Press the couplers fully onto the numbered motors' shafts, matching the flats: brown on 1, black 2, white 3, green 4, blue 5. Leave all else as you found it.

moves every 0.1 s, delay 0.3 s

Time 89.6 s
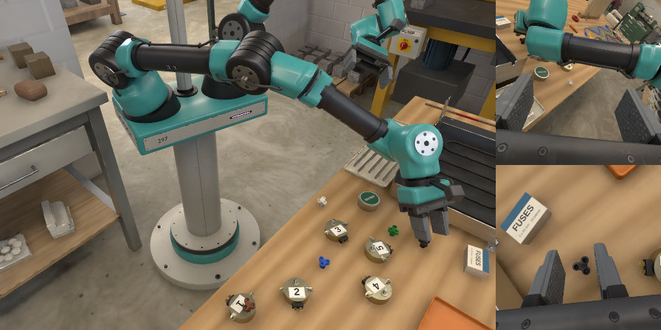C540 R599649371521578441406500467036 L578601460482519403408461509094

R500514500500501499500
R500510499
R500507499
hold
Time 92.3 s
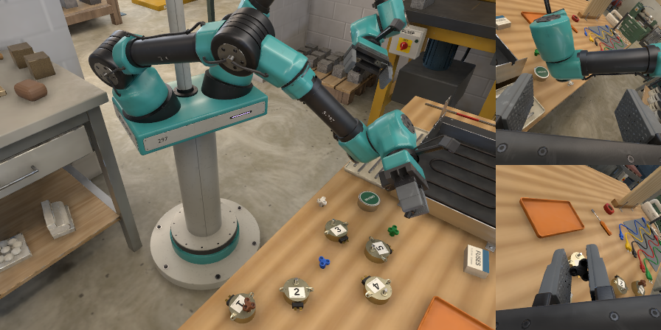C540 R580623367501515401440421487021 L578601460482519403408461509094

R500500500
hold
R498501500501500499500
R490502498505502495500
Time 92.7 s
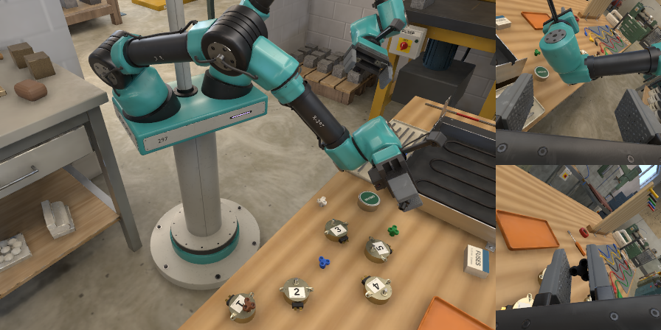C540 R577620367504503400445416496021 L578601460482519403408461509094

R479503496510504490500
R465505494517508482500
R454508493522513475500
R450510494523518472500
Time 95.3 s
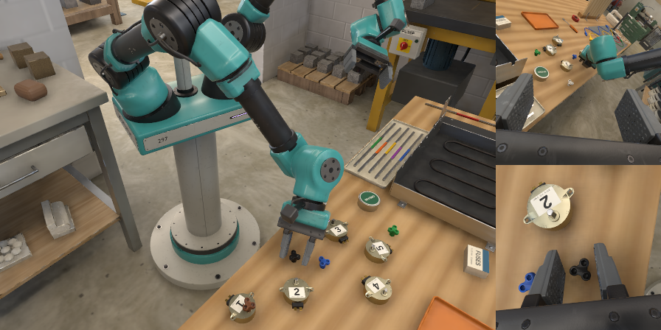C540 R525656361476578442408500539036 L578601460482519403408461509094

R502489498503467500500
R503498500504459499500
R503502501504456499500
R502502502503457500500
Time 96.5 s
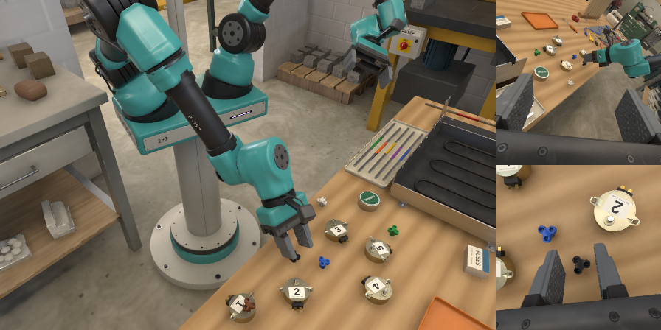C540 R527649361535582454421499439036 L578601460482519403408461509094

R500508499500500499500
R501512499
R500514500
R500512500
R500506499
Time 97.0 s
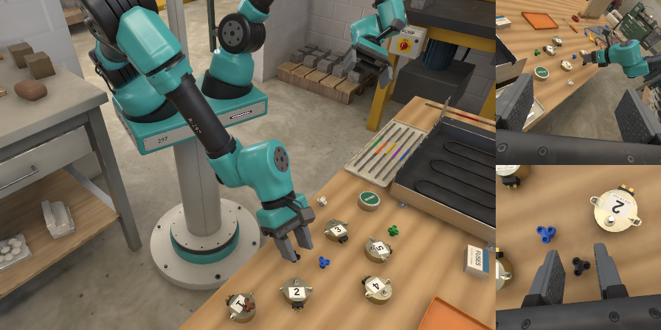C540 R527652361536581454421500439036 L578601460482519403408461509094

R500503500
hold
hold
R500500500500500500464
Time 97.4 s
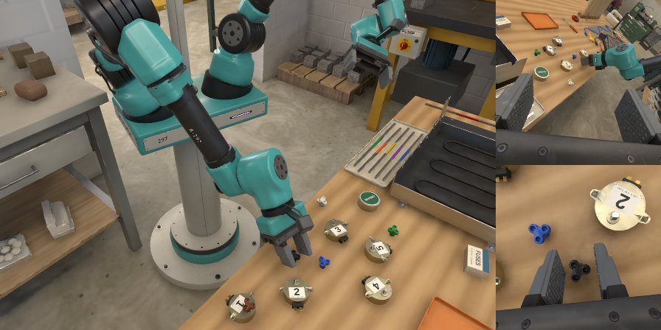C540 R527656361536581454421500439036 L578601460482519403408461509094

hold
hold
hold
hold
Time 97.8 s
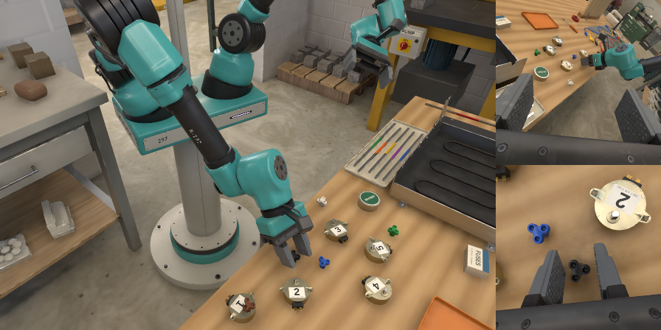C540 R527656361536581454421500439030 L578601460482519403408461509094

hold
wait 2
R500495500
R500489500
R500476500
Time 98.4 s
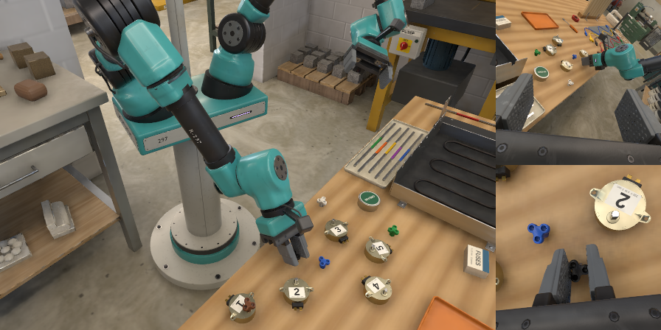C540 R527656361536581454421500439021 L578601460482519403408461509094

R500464500
R500451500500501501500
R500446498500505501500
R500460493501519502500
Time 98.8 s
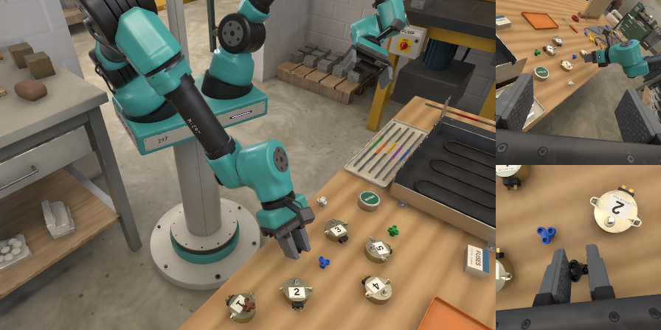C540 R527648361536581454421501439021 L578601460482519403408461509094

R499483488501533503500
R499502488501540503500
R498513488500542503500
R499518488499543503500
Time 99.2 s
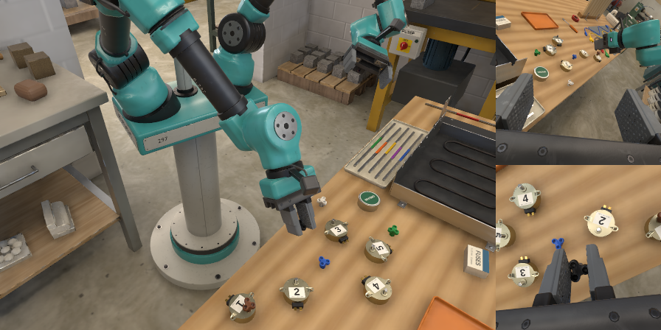C540 R527629358521583448407500463021 L578601460482519403408461509094

R499518489498542503500
R499518490498542502500
R499517491497542501500
R500517492497543501500
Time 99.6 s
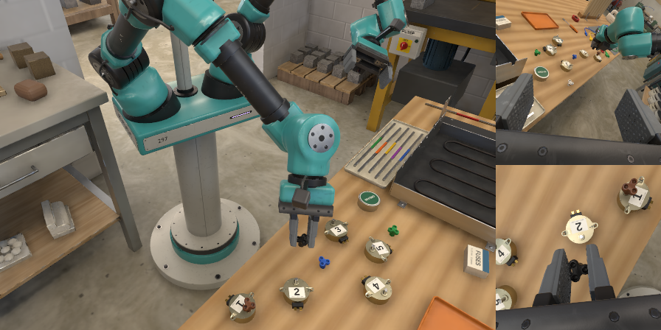C540 R526636353484583447403497525021 L578601460482519403408461509094

R500516493497541500500
R500513494498532499500
R500509496499521499500
R500505499499511500500
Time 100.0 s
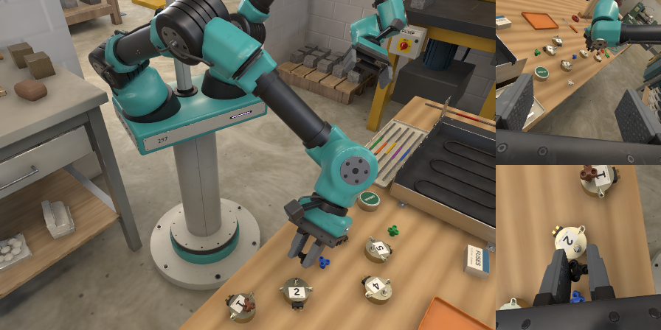C540 R525643349455582464437499577021 L578601460482519403408461509094

hold
hold
hold
hold
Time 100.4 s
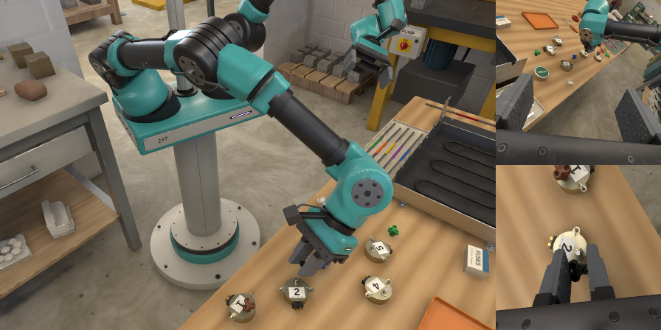C540 R525645348449582473453500588021 L578601460482519403408461509094

R497501498
R493501496501501500500
R491502495501502500500
R492503495
R495504497
R498503499
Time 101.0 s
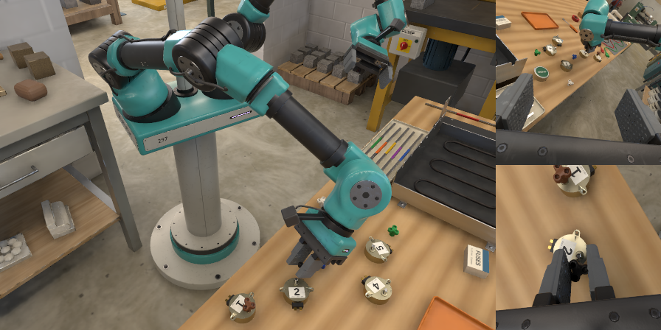C540 R524645347449582474454500589021 L578601460482519403408461509094

R500504500
R501505500
R500506500
R500508500
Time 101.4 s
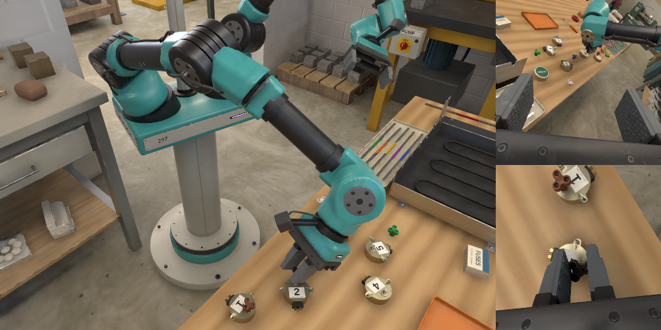C540 R522647346448582474455500589021 L578601460482519403408461509094

R500512500
R500515500
R499516500
hold
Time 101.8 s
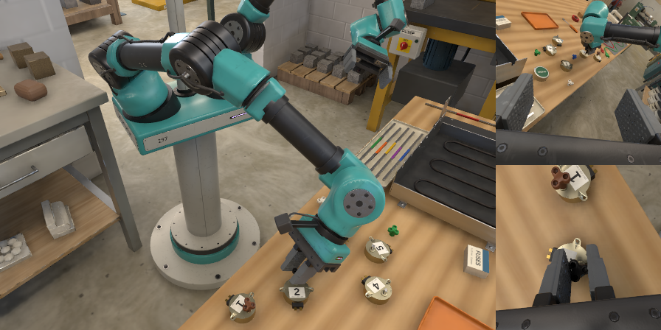C540 R522648346448582474455500589021 L578601460482519403408461509094

R499504500
R499499500
R499497500
R500496500
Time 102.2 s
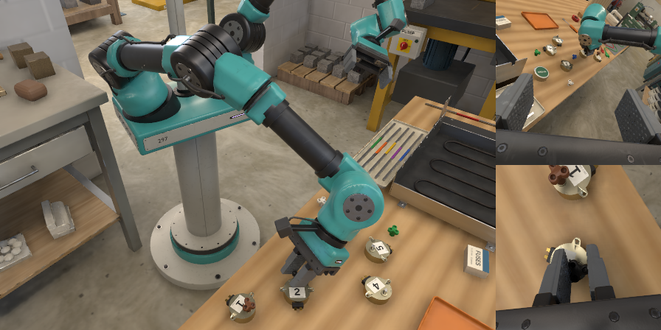C540 R522651346448582474455500589021 L578601460482519403408461509094

hold
hold
R500499500
hold
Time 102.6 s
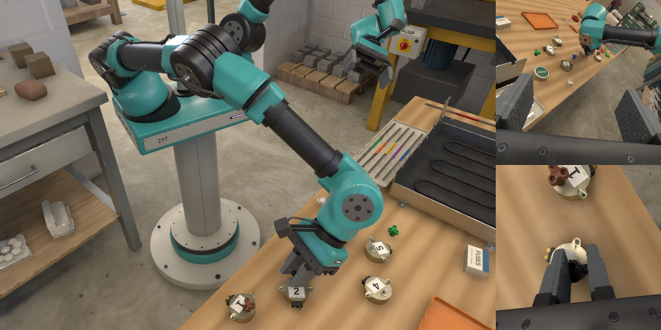C540 R522650346449582474455499589021 L578601460482519403408461509094

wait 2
R500502500
R500503500
hold
R500500500500500500515
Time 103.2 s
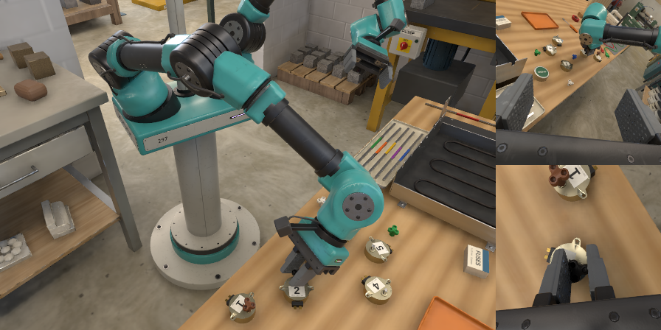C540 R522650346449582474455500589021 L578601460482519403408461509094

hold
R500499500
hold
hold
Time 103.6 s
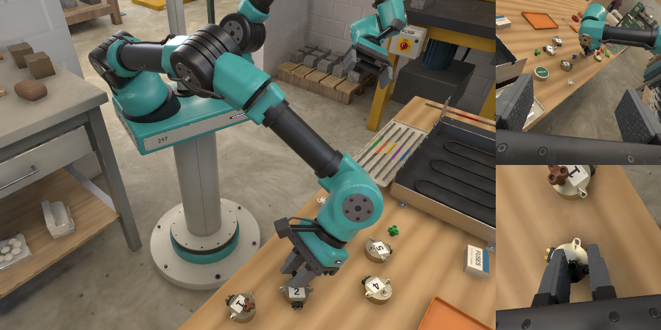C540 R522651346449582474455499589027 L578601460482519403408461509094

hold
R500500500500500500464
hold
hold
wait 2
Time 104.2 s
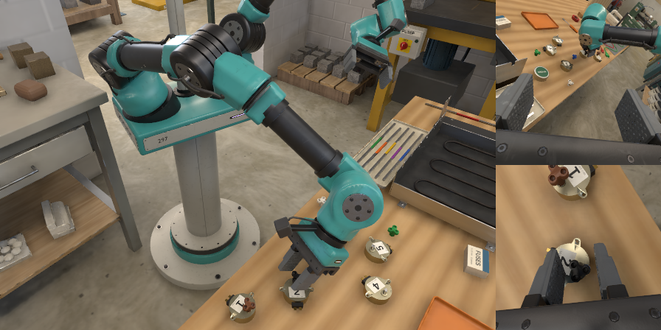C540 R522650346449582474455499589031 L578601460482519403408461509094

hold
R500502500
R500505500
R500507500
R500509500
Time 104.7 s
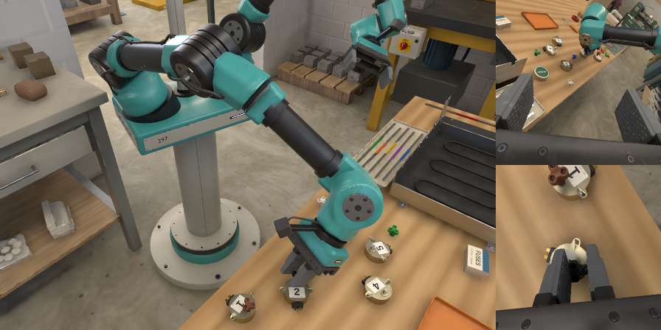C540 R522650346449582474455500589021 L578601460482519403408461509094

R500511500
hold
R500509500
R500503500
R500500500
R500498500
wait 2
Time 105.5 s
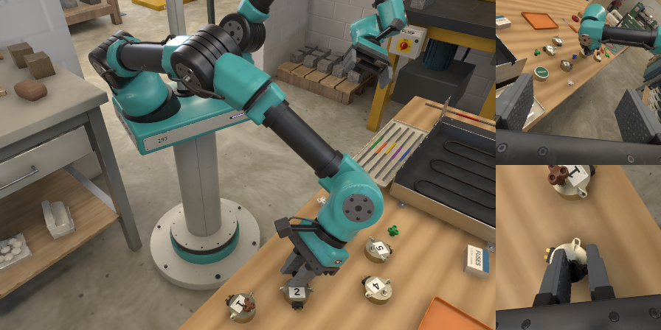C540 R522651346448582474455500589021 L578601460482519403408461509094

hold
R500501500
R500502500
hold
R500501500500500500515
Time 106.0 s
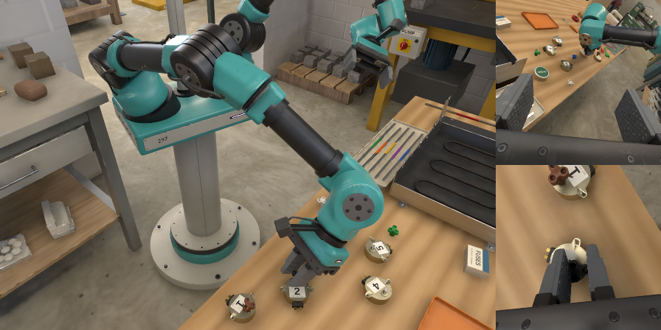C540 R522650346449582474455499589021 L578601460482519403408461509094

R500500500
hold
hold
hold
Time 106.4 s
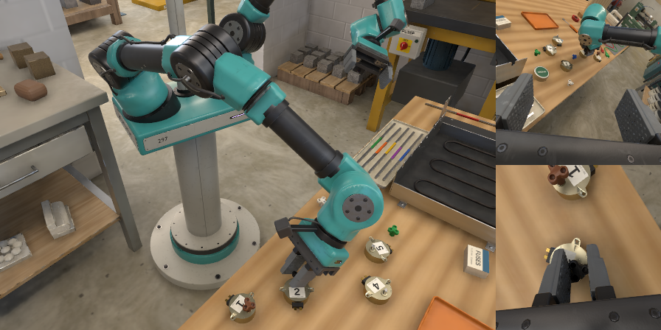C540 R522651346448582474455499589031 L578601460482519403408461509094

hold
R500496500
R500491501
R503485507500496501500
R507482516500490502500
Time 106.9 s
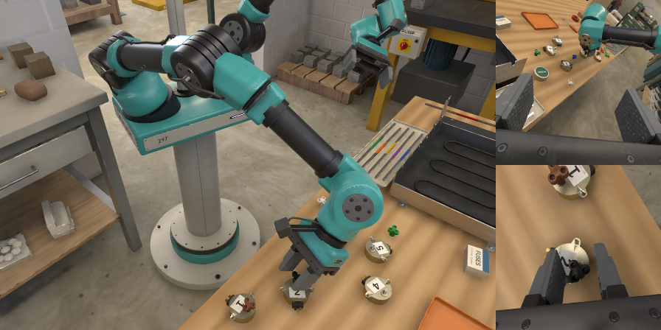C540 R522650346448582474455499589036 L578601460482519403408461509094

R513487531499480503500
R517495543499472504500
R522499551500468503500
R523501553500467502500
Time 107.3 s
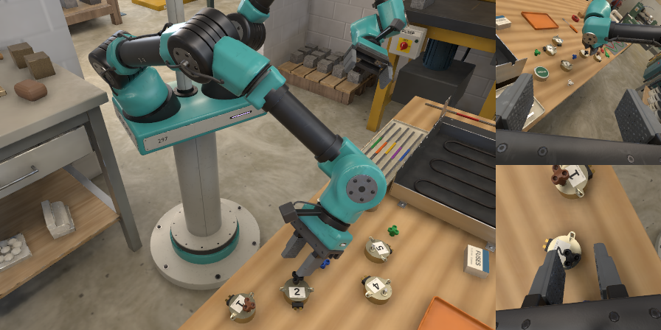C540 R525644354451580465441499580036 L578601460482519403408461509094

R524501554501468500500
R524502556503468498500
R524504555504469497500
R523507552505471497500
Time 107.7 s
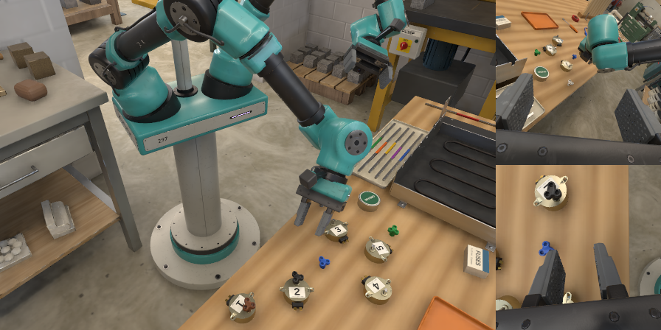C540 R535644377471578445410496543036 L578601460482519403408461510094

R518512540504478497500
R510515523503487498500
R505511509
R502504502501499499500
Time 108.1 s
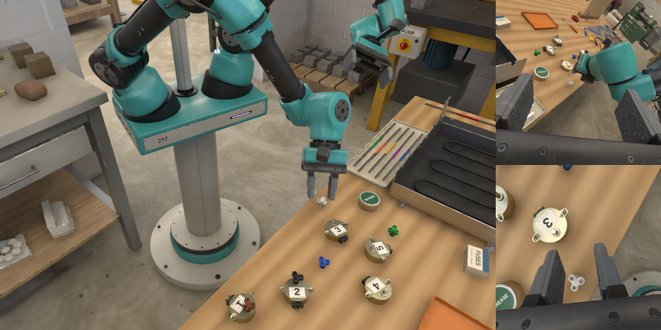C540 R544646397496582442400498504036 L578601460482519403408461509094

hold
hold
hold
hold
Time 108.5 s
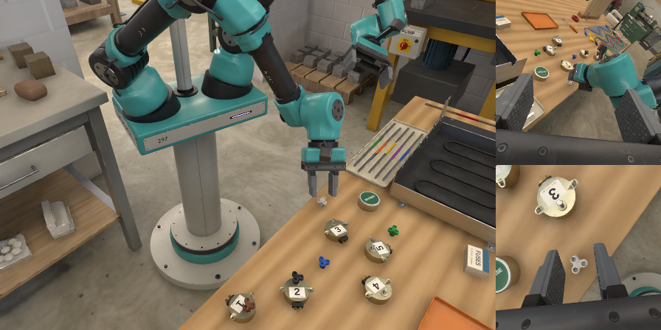C540 R546649402502583444400500497036 L578601460482519403408461509094

R500501499
R500501498
R500500499
hold
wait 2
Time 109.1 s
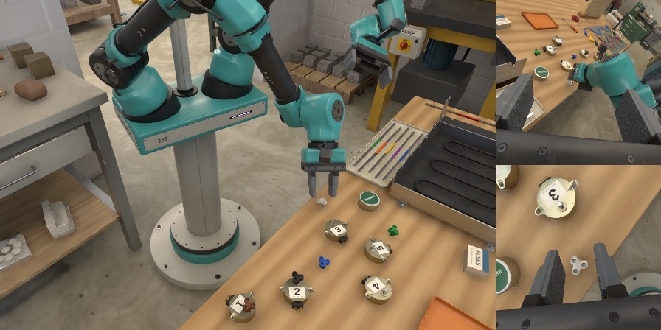C540 R546650401502583444400500497036 L578601460482519403408461509094

R501504500
R502509499
R502513499
R501513500499501500500
R500510500
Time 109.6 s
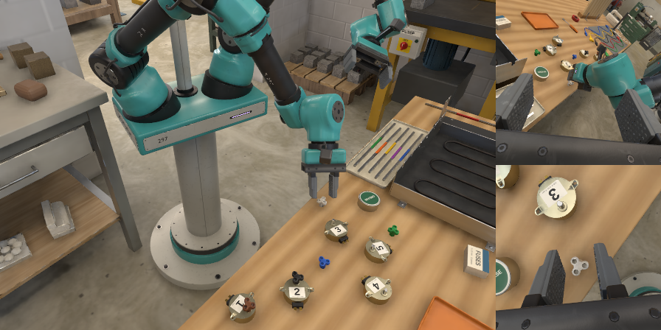C540 R546651401502583444400500497036 L578601460482519403408461509094

R500506500500500500500
R500503500
hold
hold
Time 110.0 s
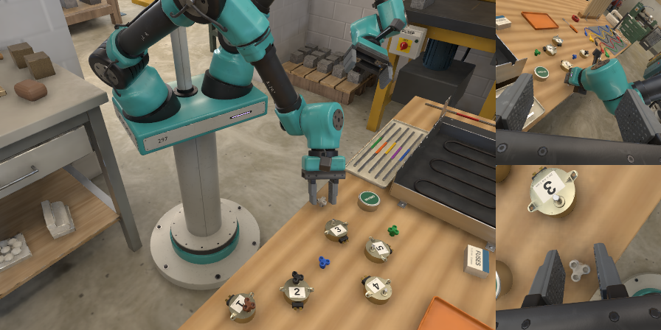C540 R546656401501583444400500498036 L578601460482519403408461509094

R500500500500500500464
hold
hold
hold
hold
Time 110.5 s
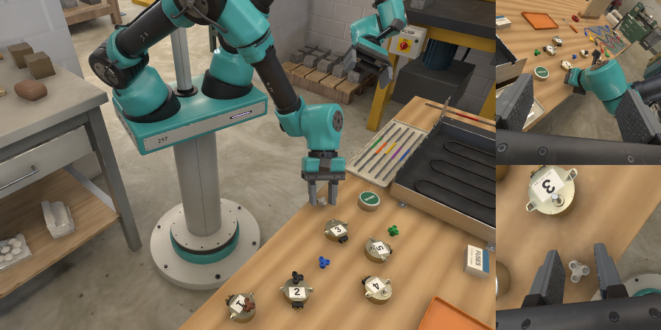C540 R546656401501583444400500498028 L578601460482519403408461509094

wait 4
R500500501
hold
hold
hold
R500496500
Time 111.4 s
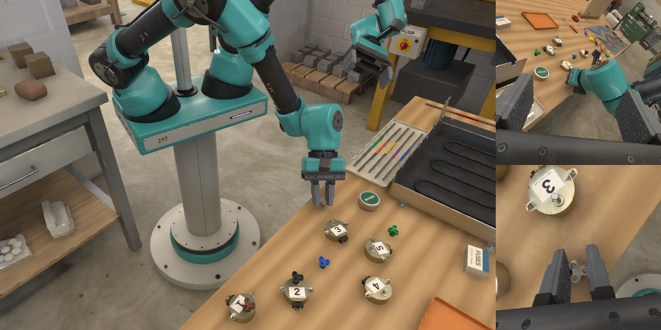C540 R546656401501583444400500498021 L578601460482519403408461509094

R500490500
R500478499496499502500
R500469499489498506500
R501466498478498511500
R502466497469497515500
